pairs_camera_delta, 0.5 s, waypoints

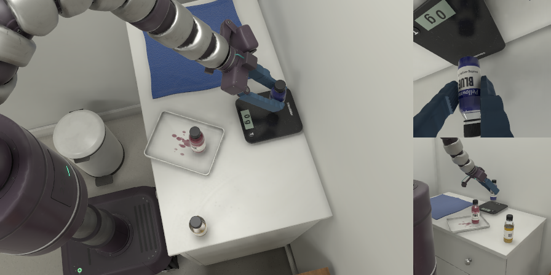R 195 -127 1029, 76 32 56, 14 -93 34, 39. Camera 1041, -7 -36 -93

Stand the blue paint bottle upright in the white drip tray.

position x=-159 y=-30 z=+12 rotation rx=+0.9 ry=+3.6 rz=+9.2 grip=-10
